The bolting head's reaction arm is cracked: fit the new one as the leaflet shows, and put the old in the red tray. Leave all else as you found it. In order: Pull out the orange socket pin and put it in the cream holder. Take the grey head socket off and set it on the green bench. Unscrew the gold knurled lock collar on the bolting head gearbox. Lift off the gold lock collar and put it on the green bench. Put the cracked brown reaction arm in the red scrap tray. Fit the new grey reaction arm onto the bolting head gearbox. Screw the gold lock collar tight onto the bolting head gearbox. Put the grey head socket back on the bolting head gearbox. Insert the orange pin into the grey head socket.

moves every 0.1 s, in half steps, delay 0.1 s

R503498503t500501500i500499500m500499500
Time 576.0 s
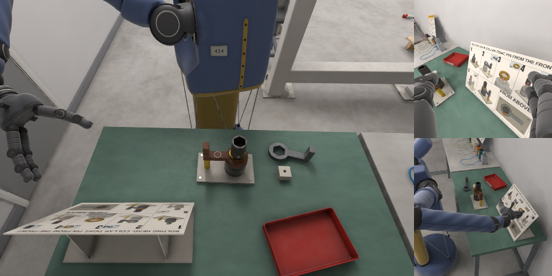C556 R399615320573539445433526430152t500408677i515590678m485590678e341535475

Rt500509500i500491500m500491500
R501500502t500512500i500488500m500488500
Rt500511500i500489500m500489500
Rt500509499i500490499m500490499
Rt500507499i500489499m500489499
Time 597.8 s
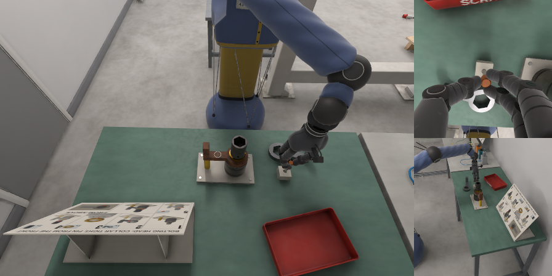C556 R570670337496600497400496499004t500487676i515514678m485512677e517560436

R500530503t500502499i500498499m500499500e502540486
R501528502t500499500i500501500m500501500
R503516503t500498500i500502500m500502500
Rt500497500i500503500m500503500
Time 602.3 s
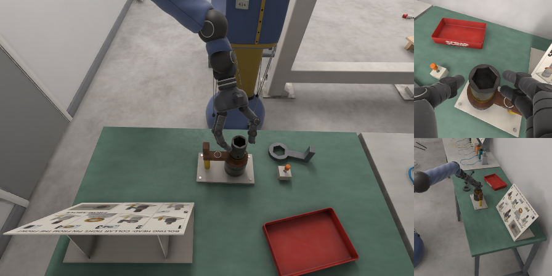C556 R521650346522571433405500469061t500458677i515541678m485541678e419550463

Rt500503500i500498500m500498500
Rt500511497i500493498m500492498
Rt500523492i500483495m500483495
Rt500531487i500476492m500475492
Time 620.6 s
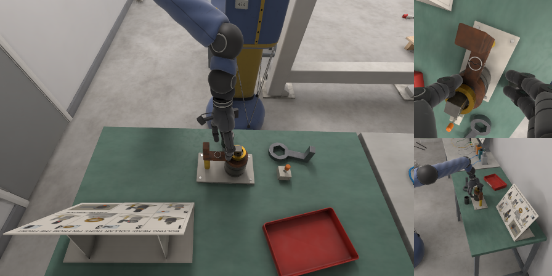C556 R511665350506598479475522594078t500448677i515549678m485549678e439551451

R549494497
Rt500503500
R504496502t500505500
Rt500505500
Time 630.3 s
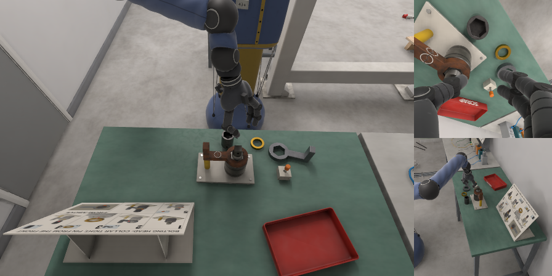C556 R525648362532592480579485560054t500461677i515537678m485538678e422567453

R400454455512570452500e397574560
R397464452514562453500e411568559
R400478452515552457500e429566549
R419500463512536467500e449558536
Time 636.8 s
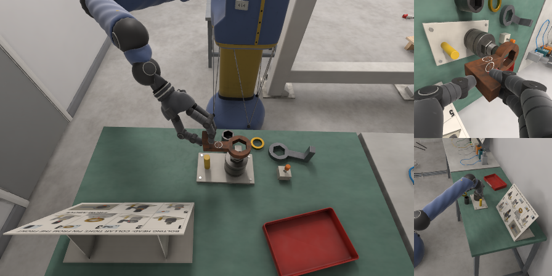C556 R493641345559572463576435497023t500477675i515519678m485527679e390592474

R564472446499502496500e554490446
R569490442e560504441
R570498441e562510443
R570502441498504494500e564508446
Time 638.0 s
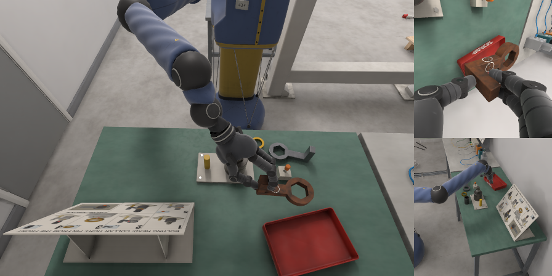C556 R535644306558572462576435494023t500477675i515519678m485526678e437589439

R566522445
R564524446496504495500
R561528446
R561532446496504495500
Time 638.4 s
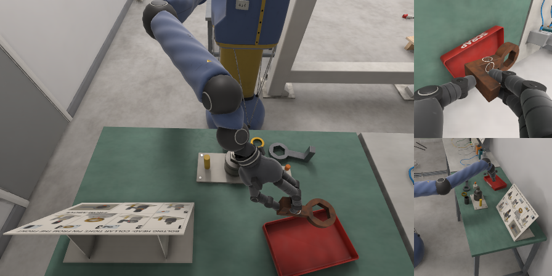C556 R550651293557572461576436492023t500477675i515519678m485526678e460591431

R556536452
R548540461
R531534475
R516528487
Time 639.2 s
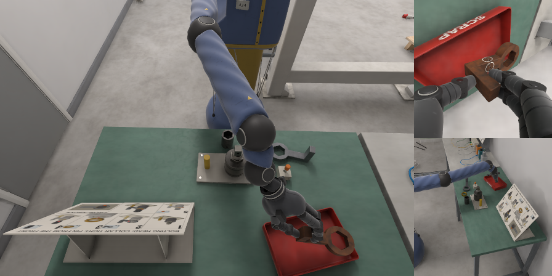C556 R564668279556572460576436492023t500477675i515519678m485526678e493602426

R502490506
R499490506498500494500
R499492506
hold
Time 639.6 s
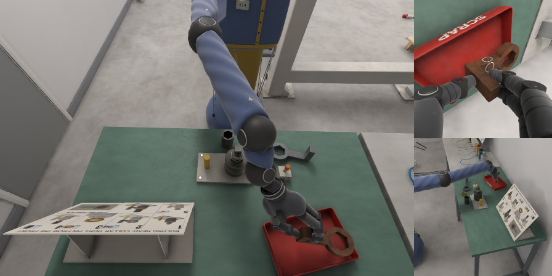C556 R565669279556572459576436491023t500477675i515519678m485526678e493602426

R502492506
R505500506497502497500
R505512506497502500500
R502524506499502498500
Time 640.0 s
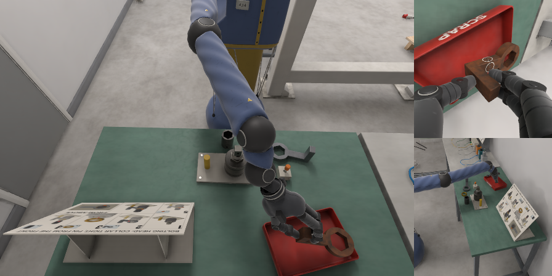C556 R565670279555572459577436491023t500477675i515519678m485526678e493603425

R501528504
R499526506
R501520507
R501512507
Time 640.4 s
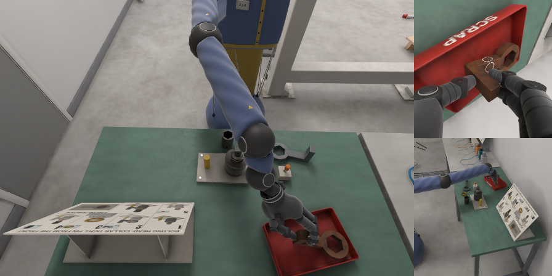C556 R565678279554573458577437491023t500477675i515519678m485526678e494607425

R501506507
R502502506
R504506505500500500500t500520492i500481491m500482493e536510500
R502504506t500507498i500493498m500493498e534510501
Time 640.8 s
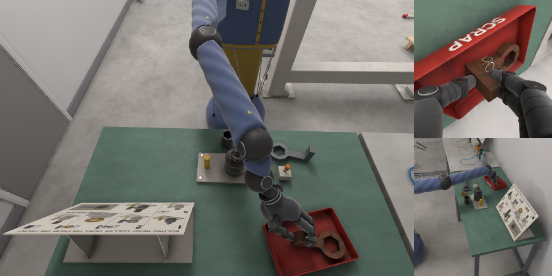C556 R565682279554573458577437491023t500477675i515519678m485526678e494609425

Rt500499500i500501500m500501500e521518501
Rt500498500i500502500m500502500
Rt500496500i500503499m500502499
Rt500495500i500503499m500503499
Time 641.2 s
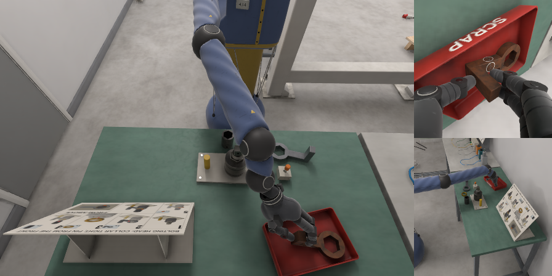C556 R565682279553574458578438491027t500476675i515521679m485529679e496609425

Rt500492501i500511500m500505500
Rt500493501i500510500m500505500
Rt500496501i500507500m500501500
Ri500502500m500498500
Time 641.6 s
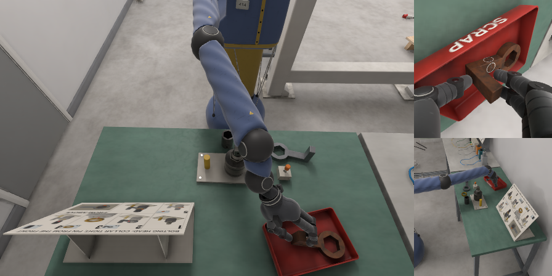C556 R565683279554573458578438491041t500468676i515530678m485534678e496609425

hold
hold
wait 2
R502474506
R502450506
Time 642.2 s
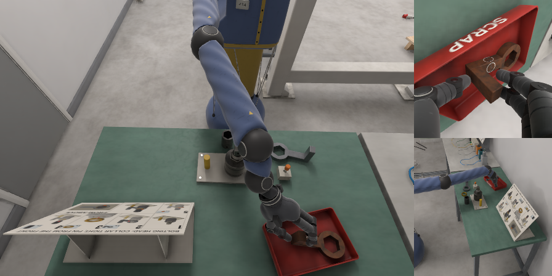C556 R565683279554573458577437491043t500467676i515532678m485532678e496609425

R501428507
R503420513501500502500
R514418533504500505500t500504499i500497499m500497499
R526428561509500511500t500501500i500499500m500499500
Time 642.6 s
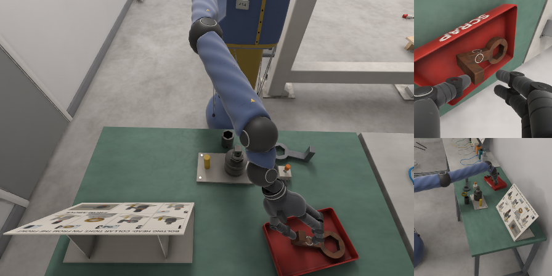C556 R565669279554573458578438491043t500467676i515532678m485532678e494601426

R535446588514500517500t500505499i500495499m500495499
R545466607519500521500t500499501i500500501m500500501
R547482616523500525500e533442506
R550486616525500531500
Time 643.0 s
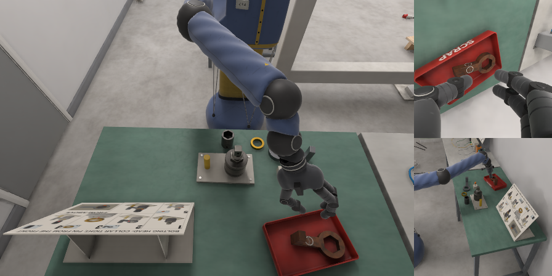C556 R572657296545582464584447485036t500470676i515529678m485528678e486589427

R552490615526500533500i500501500m500501500
R553496617528500531500e605450513
R550502616527500530500e610436519
R550506616527502530500e619424530
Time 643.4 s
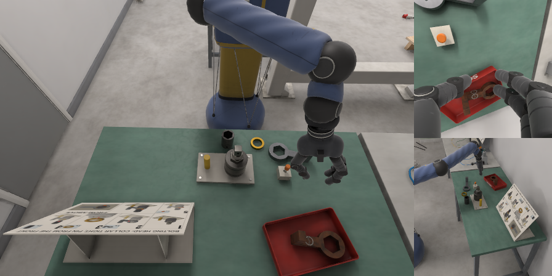C556 R582655322525594479593470478040t500468677i515530678m485530678e497575430

R547512613523502528500e615436531
R544518606520500525500e602458528
R534532583515500519500e579482519
R524538558512500511500e557504508
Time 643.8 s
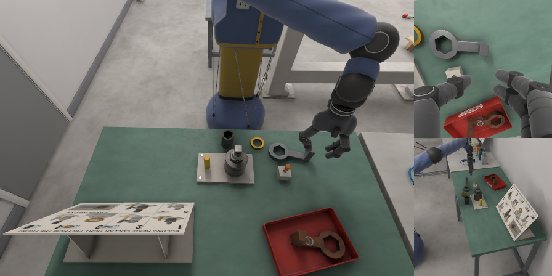C556 R591658346506600495596493474040t500468677i515531678m485530678e515560436

R511536532508500507500
R504526512
R502512506
hold
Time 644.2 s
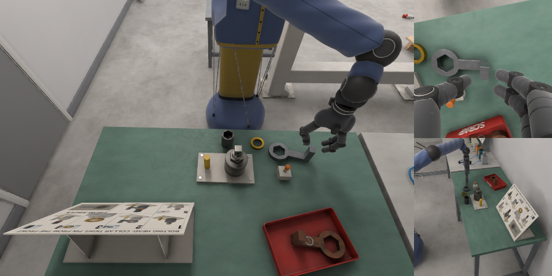C556 R594666354500600500596500474040t500468677i515531678m485530678e521560437

hold
hold
hold
hold
R500500503
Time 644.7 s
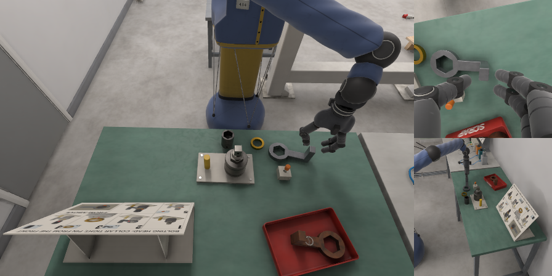C556 R594666354500600500597500474040t500468677i515531678m485530678e521560437

R498500501
hold
R501498502
hold
hold
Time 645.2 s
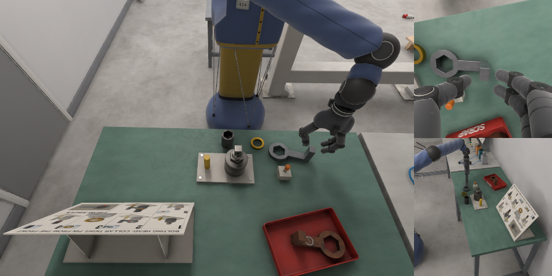C556 R594667354500600500597500474040t500468677i515531678m485530678e521561437

R503510503500502500500
R504522505
R505528506
R504528505
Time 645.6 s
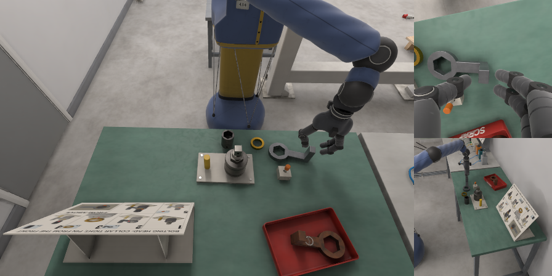C556 R595670354500600500596500473040t500468677i515531678m485530678e521563436

R503528503
R503526503t500505500i500495500m500495500
R500522503
R500520503t500506500i500495500m500495500
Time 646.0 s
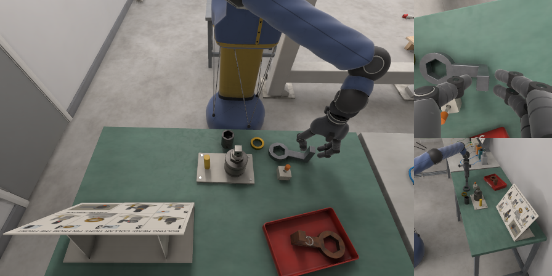C556 R595677355500600500596500473036t500470677i515529678m485528678e521566435

Rt500505500i500494500m500495500
R503502503t500505500i500495500m500495500
Rt500505500i500494500m500495500
Rt500505500i500494500m500495500
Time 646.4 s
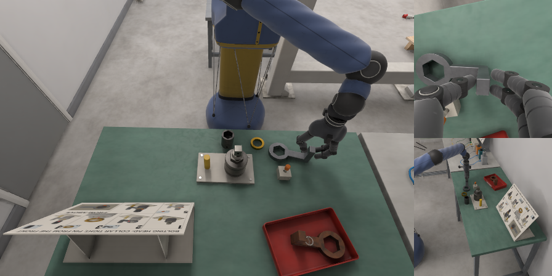C556 R595679355500600500596500473024t500476677i515522678m485523678e520568434

Rt500505500i500494500m500495500
Rt500500499i500499500m500498500
R501498504500498500500t500512495i500491496m500491496
R504498515500484500500t500523489i500482492m500483492
R508498529500468500500t500532484i500475489m500476489
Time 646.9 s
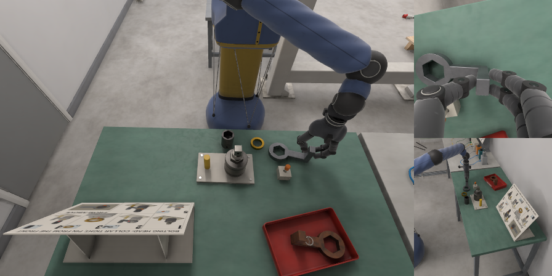C556 R595679355500600500596500474018t500479677i515519679m485519678e520568434

R512496547500452500500e495472507
R512496557501438502500t500530485e494462512
R506496562500432503500e487462513
R497496564500432500500e479462512
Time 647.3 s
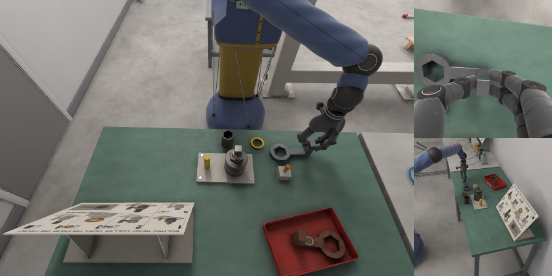C556 R597679363500600500600500509015t500481676i515518678m485518677e518561436

R489496563500432500500
R480496562501432502500
R472496558501432502500
R466496553503432500500e470458517
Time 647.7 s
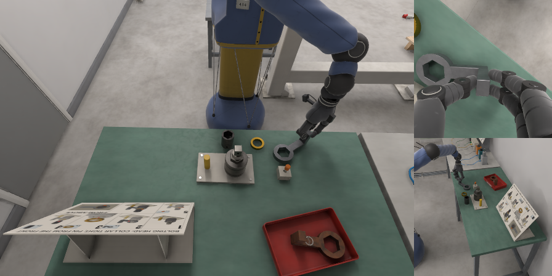C556 R595679377500600499582500558015t500480676i515518678m485518677e511551439

R458496547503432500500e471456518
R454496542501432502500
R449496536501432502500
R443496528500432500500
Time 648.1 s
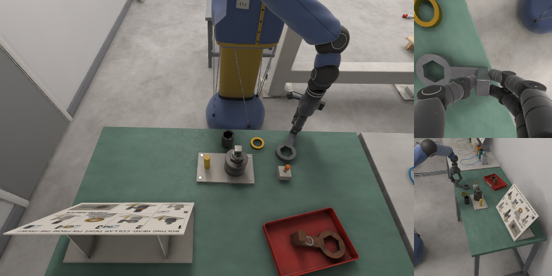C556 R587679387500600500541500591015t500480676i515518678m485518677e504541443

R439496520500432500500e451484509
R436496513501432502500e450494504
R438496503501432502500e448504499
R439496495498434501500e441512494
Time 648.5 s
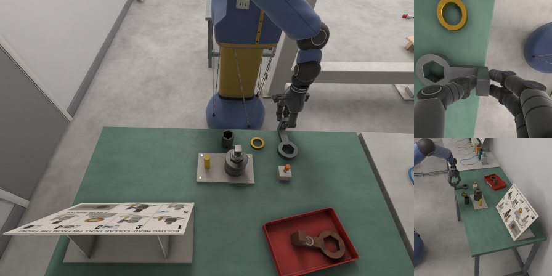C556 R574679392500600500489500599015t500480676i515518678m485518677e494535447

R442496488498436501500e445516493
R446496484500438503500t500523490i500482493m500483493e450522492
R458496483500450503500t500508497i500494498m500494498e467518494
R470496485500464500500t500499500i500501500m500501500e487504500
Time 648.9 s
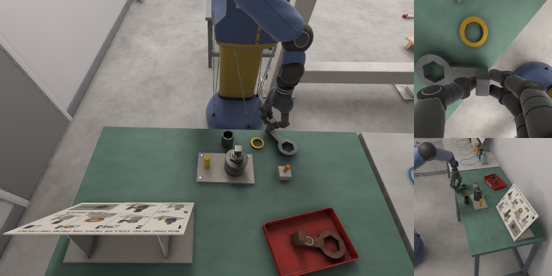C556 R562679390500600500442500581015t500480676i515518678m485518677e482538446

R487496493500482500500t500498500i500502500m500502500e498498501
Rt500497500i500503500m500503500e503502497
Rt500497500i500504500m500504500
Rt500488500i500513500m500512500
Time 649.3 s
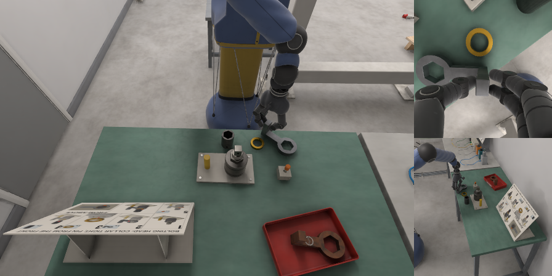C556 R557679387500600500429500570021t500477676i515520678m485521678e479537446

Rt500484500i500517500m500516500
Rt500487500i500514500
R504496502
hold
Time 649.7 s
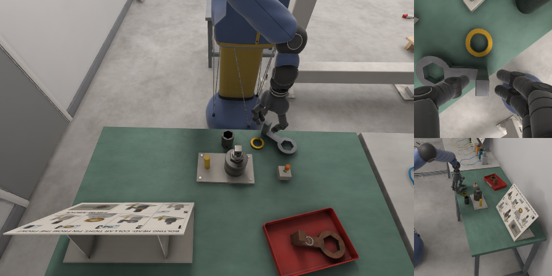C556 R557679387500600500429500571050t500463677i515535678m485535678e479537446

hold
hold
R503474503
R503452503
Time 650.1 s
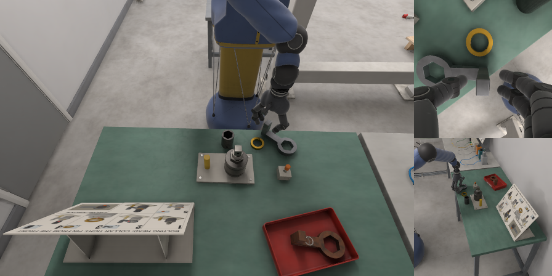C556 R558679387500600500429500571055t500461677i515538678m485538678e480537446

R503448503497512500500
R503458503493530498500
R503474503486556496500e458520495
R501488504484578493500e451532490
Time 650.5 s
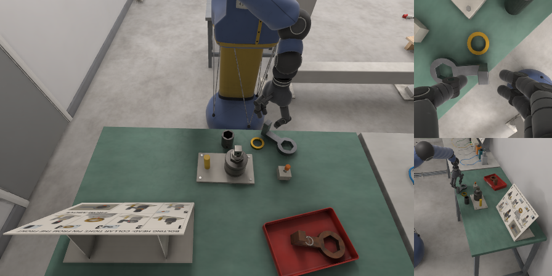C556 R558668387501600496442504581055t500461677i515538678m485538678e476533449

R499496506483586488500e454530491
R502494506483586485500
R505492506482586481500
R502496506482586478500e466524496
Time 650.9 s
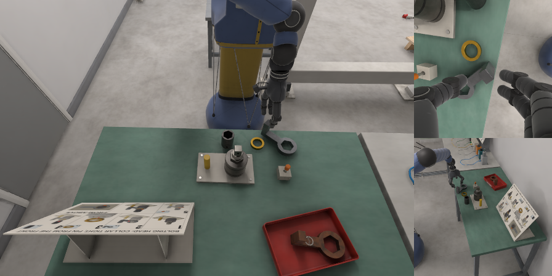C556 R558667388503598481504518598055t500461677i515538678m485538678e466538448

R502496506483584475500
R501494504483582473500
R501496504486580470500e475524494
R502498506486578467500
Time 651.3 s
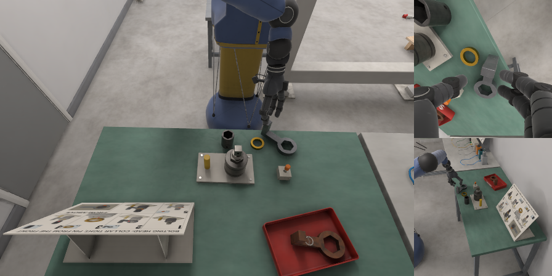C556 R558667388506594466566522572055t500461677i515538678m485538678e458543447

R504494505484576464500
R502494506484574461500e479524493
R502496506487574459500
R502496506488572456500e484526493
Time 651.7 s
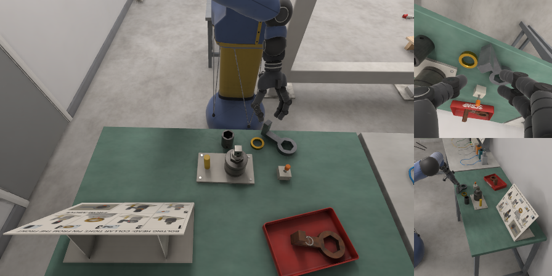C556 R558666388507588453598503521055t500461677i515538678m485538678e454548446

R501498504486570454500
R501496504487568452500e489524493
R502496506487566449500
R502494506487562449500
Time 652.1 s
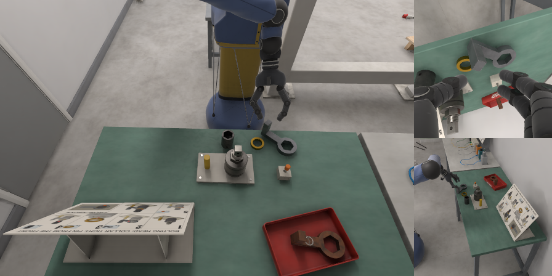C556 R557665388509580441590467470055t500461677i515538678m485538678e452552445

R502494506488558450500e500522490
R503502503491544461500
R504512502495522481500
R503514503498506494500
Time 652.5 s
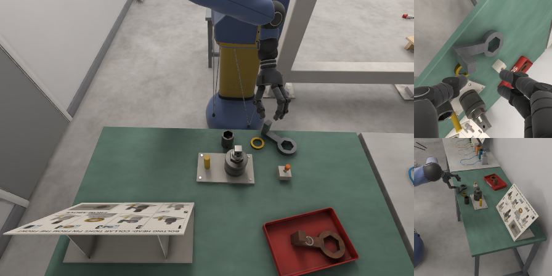C556 R557665389510572432558440444055t500461677i515538678m485538678e452556443

hold
hold
R503500503
R503516503
